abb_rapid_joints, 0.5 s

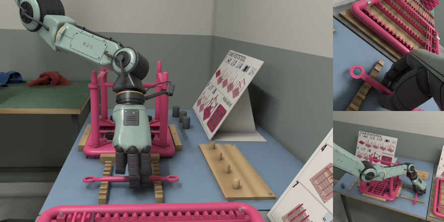R joints 35 33 44 -26 -60 60, 584 -420 28, -1 13 -99, 8 -99 -13, 18, tips 20 38 149, 30 75 150, 8 75 150, -13 49 80. Torso joints 787. Base. Camera 630 -1100 372, 2 96 -27, 100 -1 3
MoveAbsJ [34.6,33.4,43.9,-26.3,-60.1,60.4], vmax, fine, tool0;
g_MoveTo 18.1;
Set_thumb [19.5,37.5,148.7];
Set_index [30.4,74.7,150.0];
Set_middle [8.0,74.7,149.8];
Set_ring [-13.4,48.9,79.9];
Set_torso [786.9];
Set_base [0.0,0.0,0.0];

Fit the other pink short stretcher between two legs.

MoveAbsJ [34.6,33.3,44.0,-26.4,-60.0,60.5], vmax, fine, tool0;
g_MoveTo 5.7;
Set_thumb [19.5,42.5,148.7];
Set_index [30.4,69.7,150.0];
Set_middle [8.0,69.7,149.8];
Set_ring [-13.4,48.8,80.0];
Set_base [0.1,0.0,0.0];
